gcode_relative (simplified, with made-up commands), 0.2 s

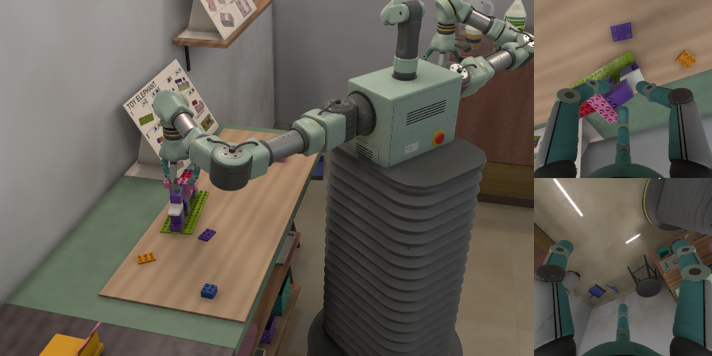R 261 -428 239, 0 0 -100, 37 93 0, 142, tips 0 -82 147, 71 41 147, -71 41 147. L 268 593 160, 0 0 -100, -75 66 0, 44, tips 0 30 146, 26 -15 147, -26 -15 147. Base. Camera -1092 1177 1056, 72 -46 -52, -55 -83 -3

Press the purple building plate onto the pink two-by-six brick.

T2 G91 G1 X0.0 Y0.0 Z0.0 A0.0 B0.0 C0.0 S94.0
T2 M100 (thumb) 0.0 29.4 2.8
T2 M100 (index) 23.7 -14.0 2.7
T2 M100 (middle) -24.4 -14.2 2.6
